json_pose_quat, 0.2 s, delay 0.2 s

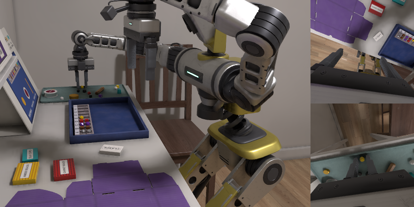R 369 -533 21, 0 0 -100, -99 14 0, 24. L 379 205 263, 0 0 -100, 0 -100 0, 110. Base. Camera 674 960 456, -39 -86 -33, -92 40 2
{"right": {"position": [0.369, -0.533, 0.021], "rotation": [0.002, 0.656, -0.755, -0.001], "gripper": 0.024}, "left": {"position": [0.379, 0.205, 0.263], "rotation": [0.000, 1.000, 0.000, 0.000], "gripper": 0.110}, "base": [0.000, 0.000, 0.000]}

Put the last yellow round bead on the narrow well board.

{"right": {"position": [0.369, -0.533, 0.022], "gripper": 0.000}, "left": {"position": [0.378, 0.205, 0.263]}}
